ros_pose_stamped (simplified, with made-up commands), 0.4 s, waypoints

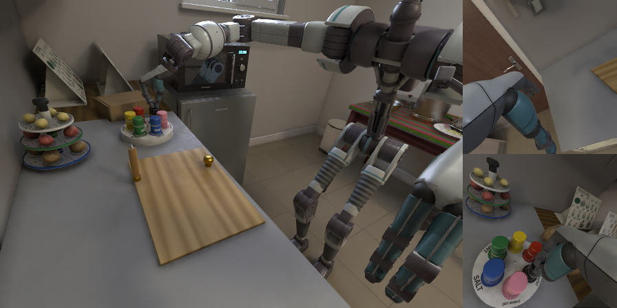R 682 -620 941, 2 6 -100, 69 -72 -3, 0, tips 21 49 153, 30 63 154, 6 62 153. L 718 320 1081, 0 0 -100, -100 0 0, 119, tips 22 14 152, 30 -130 154, 6 -130 154. Base. Camera 1030 312 1311, -56 -63 -53, -78 61 10
right_pose: {position: {x: 0.6820, y: -0.6203, z: 0.9412}, orientation: {x: -0.928, y: -0.371, z: -0.021, w: 0.025}}
right_gripper: {position: 0.0000}
right_thumb: {thumb_x: 0.0208, thumb_y: 0.0486, thumb_z: 0.1529}
right_index: {index_x: 0.0300, index_y: 0.0626, index_z: 0.1540}
right_middle: {middle_x: 0.0060, middle_y: 0.0624, middle_z: 0.1529}
left_pose: {position: {x: 0.7184, y: 0.3204, z: 1.0808}, orientation: {x: -0.707, y: 0.707, z: -0.002, w: 0.000}}
left_gripper: {position: 0.1190}
left_thumb: {thumb_x: 0.0215, thumb_y: 0.0135, thumb_z: 0.1519}
left_index: {index_x: 0.0299, index_y: -0.1297, index_z: 0.1536}
left_middle: {middle_x: 0.0058, middle_y: -0.1302, middle_z: 0.1545}
base: {forward: 0.0000, left: 0.0000, turn_left: 0.000}

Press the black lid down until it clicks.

right_pose: {position: {x: 0.6821, y: -0.6205, z: 0.9173}, orientation: {x: -0.928, y: -0.370, z: 0.032, w: 0.010}}
right_thumb: {thumb_x: 0.0213, thumb_y: 0.0519, thumb_z: 0.1523}
right_index: {index_x: 0.0300, index_y: 0.0619, index_z: 0.1538}
right_middle: {middle_x: 0.0060, middle_y: 0.0634, middle_z: 0.1535}
left_pose: {position: {x: 0.7185, y: 0.3212, z: 1.0763}, orientation: {x: -0.707, y: 0.707, z: -0.001, w: 0.000}}
base: {forward: -0.0001, left: 0.0001, turn_left: 0.000}
